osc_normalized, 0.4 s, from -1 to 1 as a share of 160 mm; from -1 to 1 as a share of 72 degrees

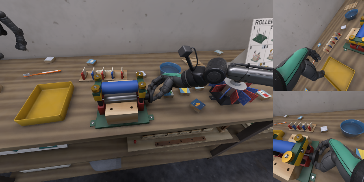R 463 -122 61, -17 69 -70, 97 -1 -25, 34, tips 10 22 123, 23 76 125, 5 66 124, -10 42 60, -22 41 54. L 500 295 247, 0 2 -100, -90 43 1, 40, tips 15 -19 124, 24 -74 126, 6 -74 125, -10 -40 66, -22 -39 60. Base. Head -7 36. Camera 162 -15 393, 69 -10 -71, -12 -99 2

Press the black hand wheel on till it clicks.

[0.000, 0.021, -0.003, 0.000, 0.000, 0.000, 0.29, -0.010, -0.004, 0.005, 0.000, 0.000, 0.000, 0.000, 0.000, 0.000, 0.003, -0.006, 0.022, -0.002, -0.008, 0.010, 0.000, -0.002, 0.001, 0.000, 0.000, 0.000, 0.17, 0.000, 0.000, 0.000, 0.000, 0.000, 0.000, 0.000, 0.000, 0.000, 0.000, 0.000, 0.000, 0.000, 0.000, 0.000, 0.000, 0.000, 0.000, 0.000, 0.000]
